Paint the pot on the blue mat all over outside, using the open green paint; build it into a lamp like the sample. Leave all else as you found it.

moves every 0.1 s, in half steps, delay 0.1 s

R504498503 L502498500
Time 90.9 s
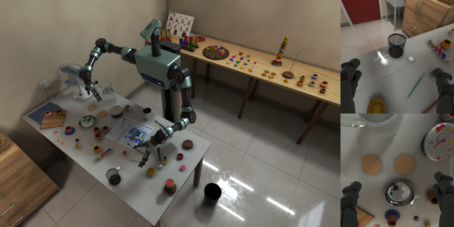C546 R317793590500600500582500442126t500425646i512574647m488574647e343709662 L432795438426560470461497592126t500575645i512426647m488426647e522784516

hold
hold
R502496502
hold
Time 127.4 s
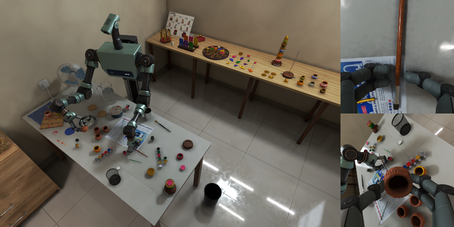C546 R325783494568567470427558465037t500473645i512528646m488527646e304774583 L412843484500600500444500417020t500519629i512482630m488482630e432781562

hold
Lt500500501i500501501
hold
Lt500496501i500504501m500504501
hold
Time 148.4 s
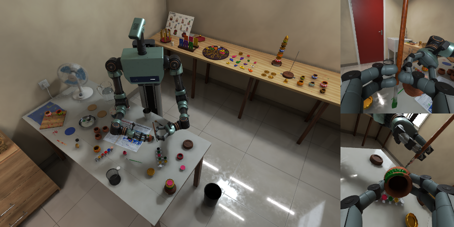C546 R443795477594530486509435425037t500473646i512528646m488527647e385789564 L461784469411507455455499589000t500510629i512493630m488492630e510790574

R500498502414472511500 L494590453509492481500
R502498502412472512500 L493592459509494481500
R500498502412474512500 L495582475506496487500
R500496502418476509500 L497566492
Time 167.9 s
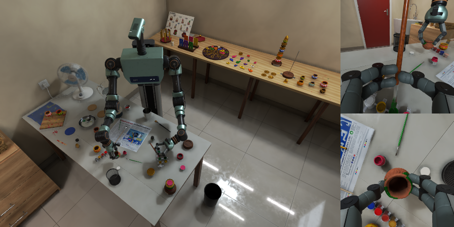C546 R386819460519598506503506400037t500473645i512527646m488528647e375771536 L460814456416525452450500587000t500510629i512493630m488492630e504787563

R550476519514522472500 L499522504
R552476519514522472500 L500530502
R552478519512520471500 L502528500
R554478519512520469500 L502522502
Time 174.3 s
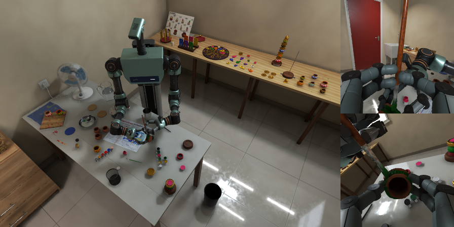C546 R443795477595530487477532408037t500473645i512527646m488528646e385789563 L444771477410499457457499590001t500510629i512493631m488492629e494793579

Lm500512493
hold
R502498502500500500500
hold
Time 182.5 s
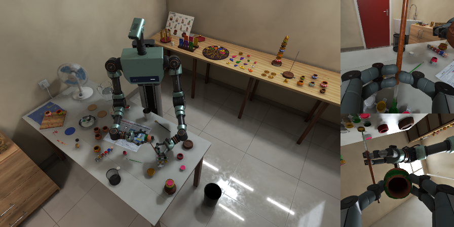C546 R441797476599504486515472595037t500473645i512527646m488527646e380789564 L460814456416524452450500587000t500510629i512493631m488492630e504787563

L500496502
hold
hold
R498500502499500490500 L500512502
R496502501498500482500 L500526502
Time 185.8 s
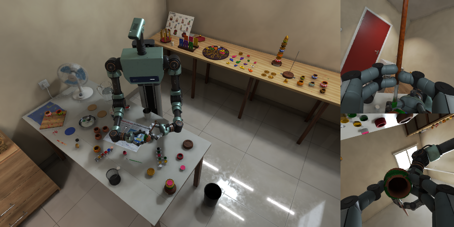C546 R441797476599495486512471595037t500473645i512527646m488527646e380789564 L452771469416470454464467587000t500510629i512493631m488492630e499792576

hold
hold
L497510508
R500498502506500499500 L492518511
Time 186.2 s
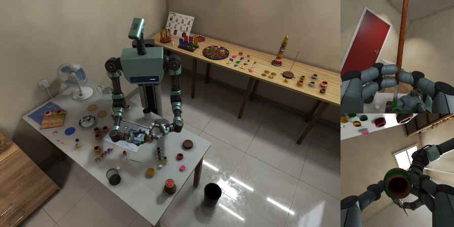C546 R441797476599495486512471595037t500473645i512527646m488527646e380789564 L452771469416470454464467587000t500510629i512493631m488492630e499792576

R499498504541498495500 L494512511498500500500
R499498504580496491500 L499502510496500499500
R500496502599496487500 L501498508496500501500
R500496500605496486500 L501498508496500501500
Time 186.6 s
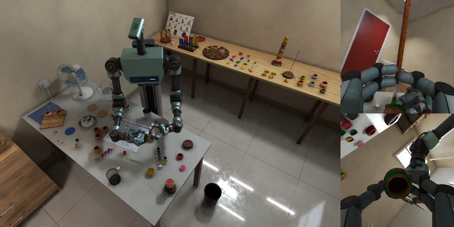C546 R440797477599496486508437577037t500473645i512527646m488527646e380789564 L452773471416470454463469588000t500510629i512493630m488491631e498792577

R500496500605494486500 L501498508496500499500
R500498500605494486500 L501496508496500499500
R500498502603496486500 L501496506496500499500
R499498504601496487500 L501498506496502501500
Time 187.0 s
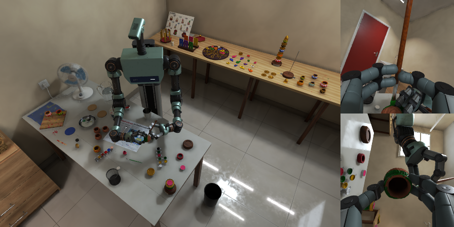C546 R441797476599496486497401512037t500473645i512527646m488527646e380789564 L452773472417468455463471588001t500510629i512493630m488491631e498792578

R499498504603496486500 L501498508496502501500i500516490m500513491
R500498502603496486500 L501498508496500499500
R500498502603494486500 L499498508496500499500
R500496502601494487500 L499498508496500499500
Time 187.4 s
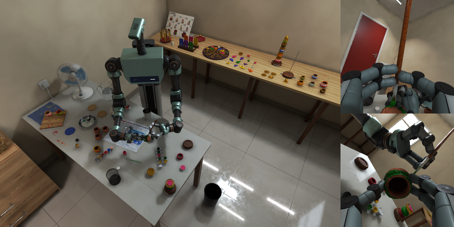C546 R440797477599495486488422439037t500473645i512527646m488527646e380789564 L452773473417466457464474590001t500510629i512493630m488491631e498792578

R500496500603496488500 L501500508496500501500
R500498502603496488500 L501500508496500501500
R500498502603496486500 L501500508496500499500
R500496502603496486500 L501498508496500499500
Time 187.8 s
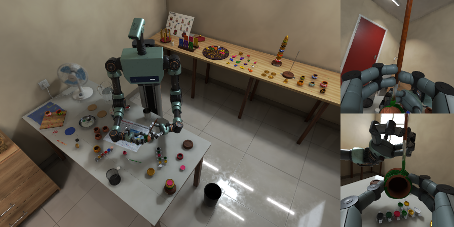C546 R441797477599496486486487402037t500473645i512527646m488527646e380789564 L452773474417464458464476590001t500510629i512493631m488491631e498793579

R500496502601496485500 L501498508496500501500
R500498502601494485500 L501500508496502501500
R500498502603494486500 L501500508496502499500
R500496500605494486500 L501500508496500499500
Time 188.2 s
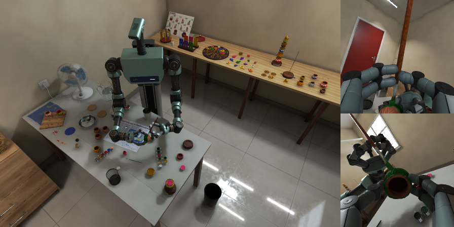C546 R440797477599495486492559420037t500473645i512527646m488527646e380789564 L452773476417462459465479591001t500510629i512493630m488491631e498793579

R500498502603496488500 L501500508496500499500
R500496502605496488500 L501500508496500501500
R500496502603496488500 L501500508496500501500t500484489i500515490m500514490
R500496502597496487500 L501500508496500499500
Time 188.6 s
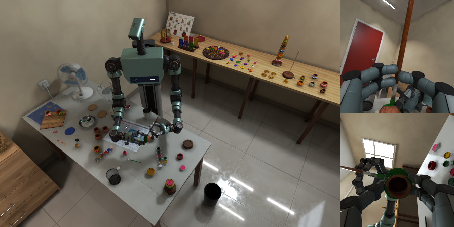C546 R440797477599496486500597474037t500473645i512527646m488527646e380789564 L453773477417461460465482592001t500510629i512493630m488491631e498793580

R500498502562498490500
Ri500489498m500486496
hold
hold
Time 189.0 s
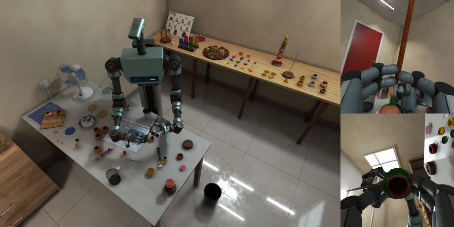C546 R440797477599495486508598520037t500473645i512527646m488528646e380789564 L453773477417460461465484592001t500510629i512493631m488491631e498793580

R500496502543498494500 L499500506498500500500
R500496502584496489500 L501500508496500501500
R500496502601494487500 L501500510496502501500
R500496502605494486500 L501500508496502499500
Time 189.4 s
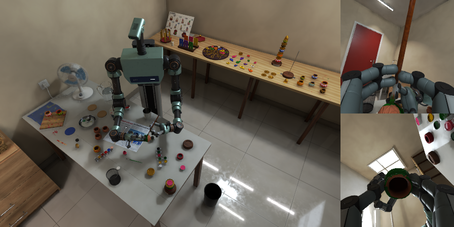C546 R440797477599496486512582555037t500473645i512527646m488528646e380789564 L453773478417459462465485592001t500510629i512493630m488491631e498793580

R500498500605494486500 L501500508496500499500
R500498500595496486500 L501498508496500499500i500515491m500515489
R500496502562498492500 L505490511
R499498504525500497500 L515482508
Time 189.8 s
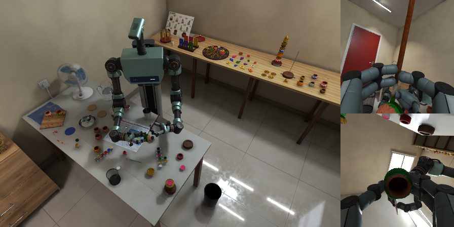C546 R441797476599495486515524596037t500473645i512527646m488528646e380789564 L453773479417457464465488593001t500510629i512493631m488491631e498793580

L533480492502500498500
L550484474504500499500
L551502466507498493500
R500498500494500501500 L540524469508496485500
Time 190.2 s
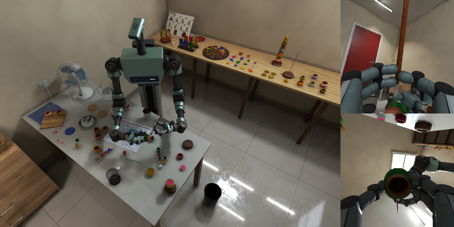C546 R440797477599495486515520597037t500473645i512527646m488528646e380789564 L459770477417459463465487593001t500510629i512493631m488492630e504792578

R500496502467500504500 L518542472507496477500
R499496504444502509500 L500552472508494469500
R501496504458502514500 L492556471508494467500
R504494503483500518500 L490558470508494467500
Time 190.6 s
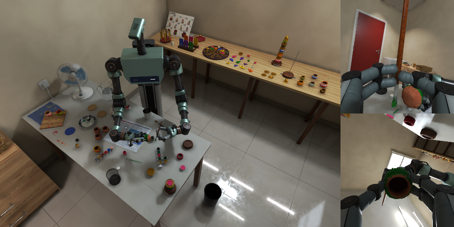C546 R441797476599496486514540590037t500473645i512527646m488528646e380789564 L464779470413475459460487591001t500510629i512493631m488492630e510790574

R506492501499500520500 L490556470508494467500
R506492501503500521500 L492556469509494465500
R506494503503500521500 L492558469509496465500
R506492503503500521500 L492558471507496467500
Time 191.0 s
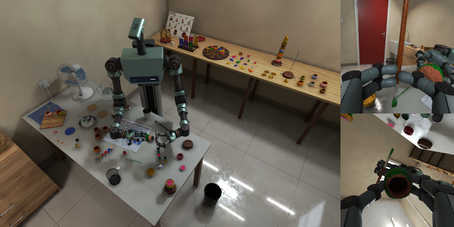C546 R442796476598511486507547588037t500473645i512527646m488528646e381789565 L462794462411503454454494588001t500510629i512493631m488492630e508789570

R506492503503500521500 L491560475506494469500
R506494503501500520500 L491562477506494473500
R504494503 L494560485504498482500
R502496502501500504500 L499552496
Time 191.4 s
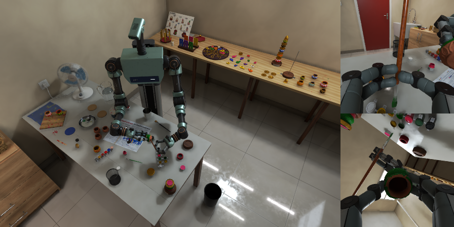C546 R443795477596526486500546589037t500473645i512527646m488528646e384789564 L460808456416523451450500587001t500510629i512493631m488492630e505787565

R500498502 L500532502
hold
hold
L499498504
Rt500513497i500488497 L500500502
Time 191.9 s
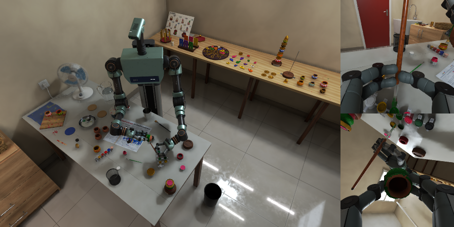C546 R443795476595527486500546589037t500473645i512527646m488528646e384789564 L460814456416524452450500587001t500510629i512493631m488492630e504787563

L500512502
L499522504
L499530504
L500530502
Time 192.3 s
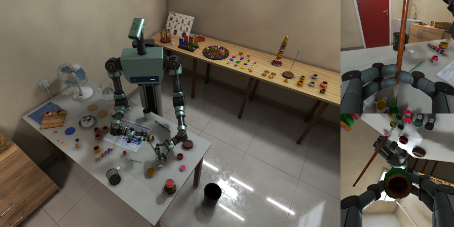C546 R443795477595527486500546589037t500473646i512527646m488527646e384789564 L460817456416524452451500587001t500510629i512493631m488492630e504787562

L500522502
L500514502
L500506502
L501502504
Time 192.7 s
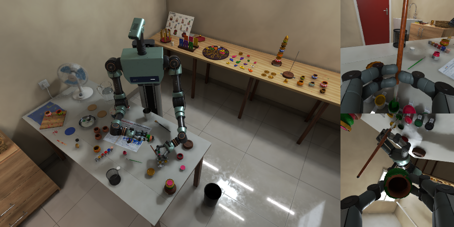C546 R443795477595527486500546589037t500473646i512527646m488527646e384789564 L460822456416524452451500587001t500510629i512493631m488492630e503786561

L501490504
L502470502
L500436502
L501412508498500502500
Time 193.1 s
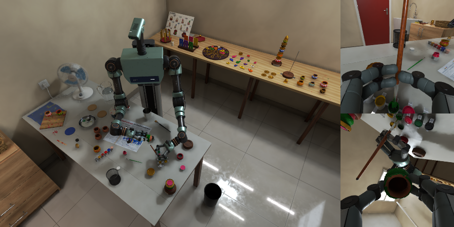C546 R443795476595527486500546589037t500473646i512527646m488527646e384789564 L460819456416524452450500587001t500510629i512493631m488492630e504786562

L502404527491500509500
L504404545484502516500
L506406559477504521500t500484488i500515490m500513491
L507408566475506523500
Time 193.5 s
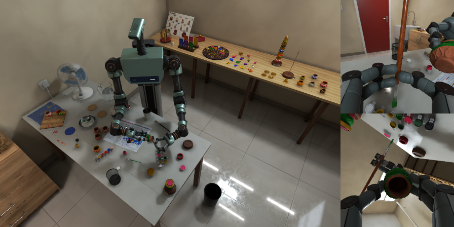C546 R443795477595527486500546589037t500473646i512527646m488527646e384789564 L461803460415519451450502587001t500510629i512493631m488492630e506789569

L507412566475506523500
L503412565472504525500
L486420561473502521500
L464434556476502517500
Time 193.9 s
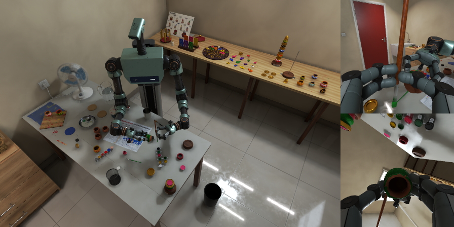C546 R443795477595527486500546589037t500473646i512527646m488527646e384789564 L463781475412494453452510587001t500510629i512493631m488492630e511792582

L448458543480500511500
L441480530485498506500
L459492517
hold
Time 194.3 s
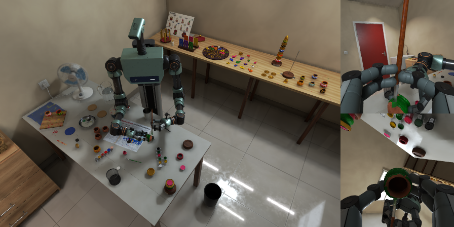C546 R443795477595527486500546589037t500473646i512527646m488527646e384789564 L453771484413479454451519585001t500510629i512493631m488492630e502794590

hold
hold
hold
hold
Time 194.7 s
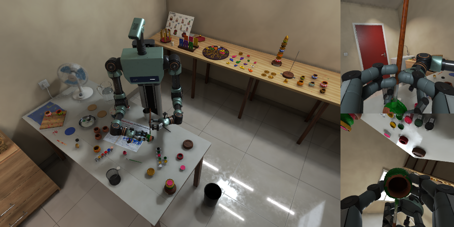C546 R443795476595527486500546589037t500473646i512527646m488527646e384789564 L451771485414479454451520585001t500510629i512493631m488492630e500794590

L497500504
hold
hold
hold
